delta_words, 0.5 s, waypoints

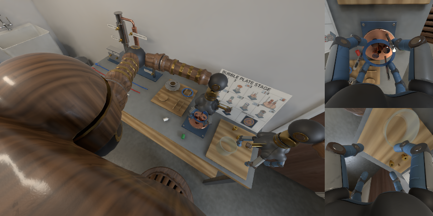R 476 651 159, 0 100 0, 68 0 73, 118, tips 0 -69 179, 68 0 179, 0 68 179, -68 0 179. L 247 654 398, 0 100 0, 20 0 -98, 97, tips 0 58 179, 58 1 179, 0 -58 179, -58 0 179. Camera 1610, 0 82 57, 100 0 0

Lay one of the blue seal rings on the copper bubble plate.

R right 0 open 1t500500500i500500500m500500500r500500500 L down 43 tipaway 0 close 15t500495499i492499498m500508498r507500498
